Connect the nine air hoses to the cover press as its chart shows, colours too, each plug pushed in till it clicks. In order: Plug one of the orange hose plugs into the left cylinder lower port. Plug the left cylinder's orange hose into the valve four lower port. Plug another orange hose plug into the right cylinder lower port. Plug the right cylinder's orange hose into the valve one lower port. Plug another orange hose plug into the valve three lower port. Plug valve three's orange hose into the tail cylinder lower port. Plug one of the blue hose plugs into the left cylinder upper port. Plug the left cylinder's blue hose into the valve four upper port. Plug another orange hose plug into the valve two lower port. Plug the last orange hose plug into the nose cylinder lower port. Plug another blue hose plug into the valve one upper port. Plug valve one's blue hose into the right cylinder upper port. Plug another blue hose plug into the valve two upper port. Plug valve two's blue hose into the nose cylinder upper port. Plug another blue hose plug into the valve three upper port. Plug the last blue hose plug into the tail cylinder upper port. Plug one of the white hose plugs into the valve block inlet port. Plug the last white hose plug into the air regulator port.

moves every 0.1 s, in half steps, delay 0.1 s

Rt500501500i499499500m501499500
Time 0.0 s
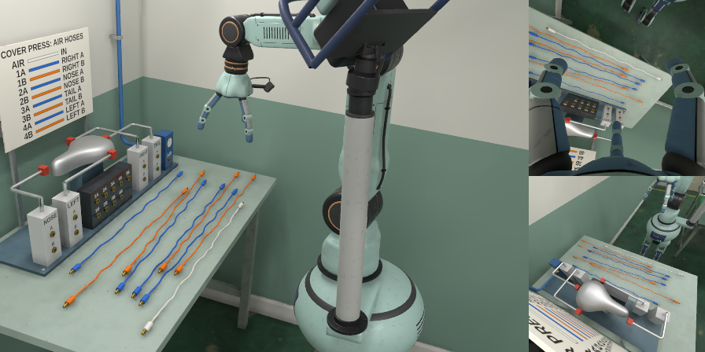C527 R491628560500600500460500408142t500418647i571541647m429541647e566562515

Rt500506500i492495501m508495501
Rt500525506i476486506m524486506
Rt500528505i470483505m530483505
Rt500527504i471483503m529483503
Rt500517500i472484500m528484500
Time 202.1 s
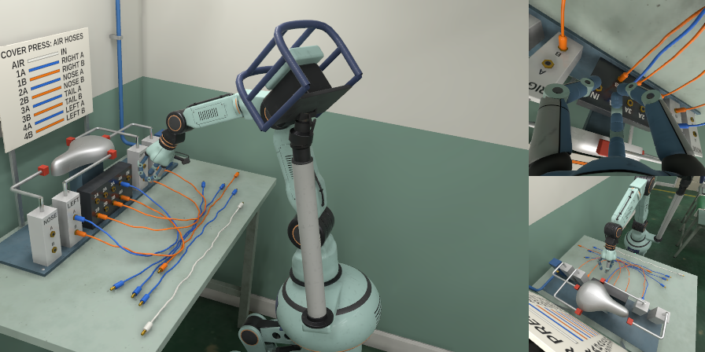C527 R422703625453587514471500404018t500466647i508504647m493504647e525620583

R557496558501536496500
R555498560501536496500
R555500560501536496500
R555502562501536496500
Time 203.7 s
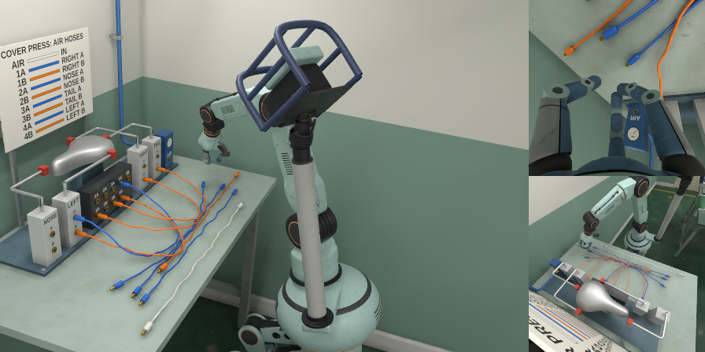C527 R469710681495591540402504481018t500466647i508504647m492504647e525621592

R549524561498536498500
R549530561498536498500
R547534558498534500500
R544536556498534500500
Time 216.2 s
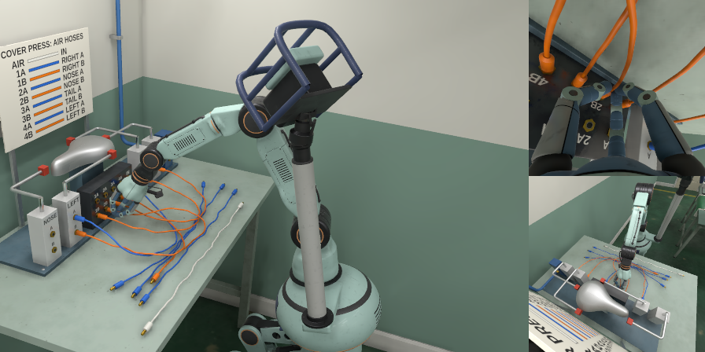C527 R403724596450587506487500401003t500483647i506501648m495502648e509627582

R483502507
R479502507
R477500506
R475498506
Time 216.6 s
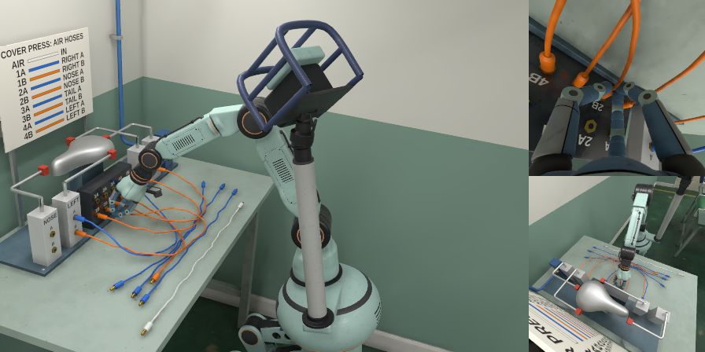C527 R402725596451587506487500401003t500484646i508502648m497504648e508628583

R477500506
hold
hold
R494500499
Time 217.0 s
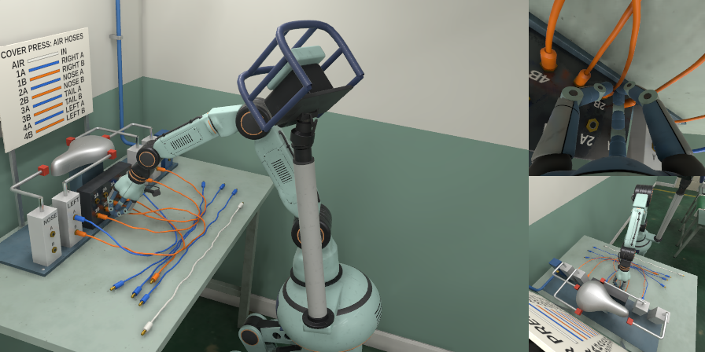C527 R401724597451587506487500401004t500485645i509502648m498505647e507629583

R507500497
R507502497
hold
hold
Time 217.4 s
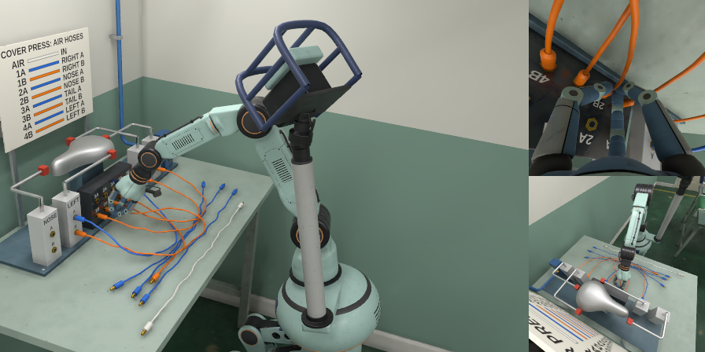C527 R401724596450587506487500401003t500484646i508501648m496503648e508628583

Ri487496494m509494494
Rt500490500i500503498m497501499
Rt500477499
Rt500480497
Rt500483499
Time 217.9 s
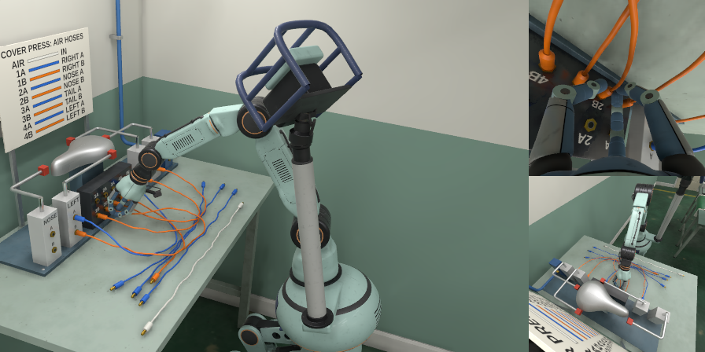C527 R402724596450587506487500401015t500470646i508503647m493504647e508628582

Rt500497501
Rt500502502i499500500
Rt500506502
hold
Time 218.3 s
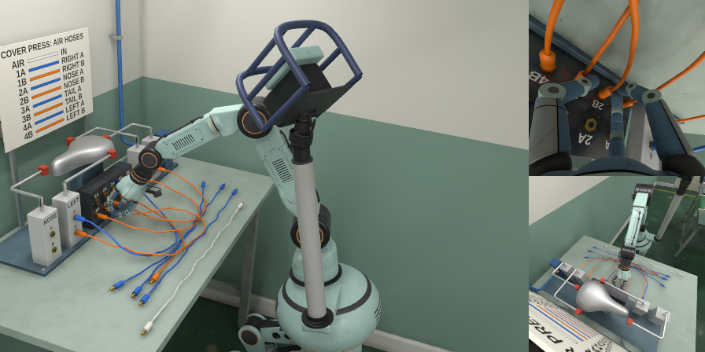C527 R402724596450587506487500401020t500464646i508504647m493504647e509628583

Rt500502501
hold
hold
R505490497
R510482491
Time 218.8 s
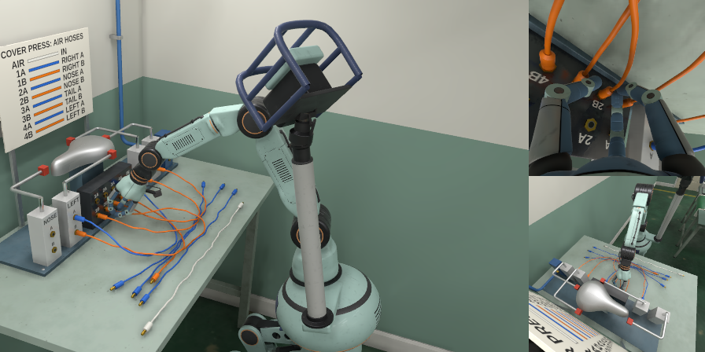C527 R402724596450587506487500401018t500467647i508504647m493504647e509628582

R521476485500496500500
R530472479500488498500
R538474468500478498500
R544480456503470496500
